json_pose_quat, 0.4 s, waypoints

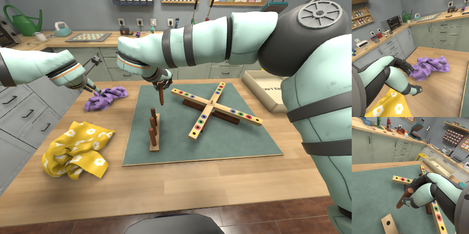R 585 19 188, 32 19 -93, 51 -86 0, 14, tips 13 25 105, 20 51 105, 6 53 105. L 610 290 164, 39 -22 -90, -50 -86 0, 43, tips 12 -12 105, 20 -67 106, 5 -67 105. Base. Head -5 37. Camera 178 -4 453, 67 -7 -74, -8 -100 2
{"right": {"position": [0.585, 0.019, 0.188], "rotation": [0.052, -0.947, -0.260, -0.182], "gripper": 0.014, "thumb": [0.013, 0.025, 0.105], "index": [0.020, 0.051, 0.105], "middle": [0.006, 0.053, 0.105]}, "left": {"position": [0.610, 0.290, 0.164], "rotation": [0.059, 0.940, -0.254, 0.221], "gripper": 0.043, "thumb": [0.012, -0.012, 0.105], "index": [0.020, -0.067, 0.106], "middle": [0.005, -0.067, 0.105]}, "base": [0.000, 0.000, 0.000], "head": [-0.080, 0.639]}

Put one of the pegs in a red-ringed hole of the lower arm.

{"right": {"position": [0.650, -0.114, 0.190], "rotation": [0.051, -0.947, -0.260, -0.183], "gripper": 0.013, "thumb": [0.013, 0.027, 0.104], "index": [0.020, 0.050, 0.105], "middle": [0.006, 0.052, 0.106]}, "left": {"index": [0.020, -0.068, 0.106], "middle": [0.005, -0.068, 0.105]}, "head": [-0.079, 0.637]}
